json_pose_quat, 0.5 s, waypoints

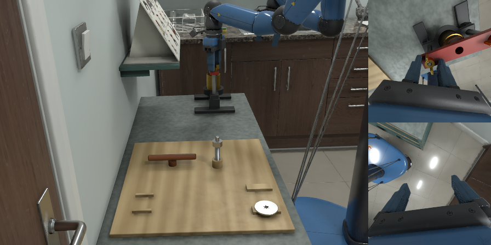R 306 -412 1031, 15 1 -99, 72 -69 11, 94. L 515 -83 995, 0 0 -100, -39 -92 0, 36. Base. Camera 335 1395 1408, 19 -89 -40, -98 -19 -4
{"right": {"position": [0.306, -0.412, 1.031], "rotation": [0.026, 0.916, 0.394, 0.073], "gripper": 0.094}, "left": {"position": [0.515, -0.083, 0.995], "rotation": [0.000, 0.980, -0.198, -0.001], "gripper": 0.036}, "base": [0.000, 0.000, 0.000]}

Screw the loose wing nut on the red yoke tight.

{"right": {"position": [0.307, -0.412, 1.031]}, "left": {"position": [0.515, -0.083, 0.996], "rotation": [0.001, 0.999, 0.050, -0.001], "gripper": 0.050}}
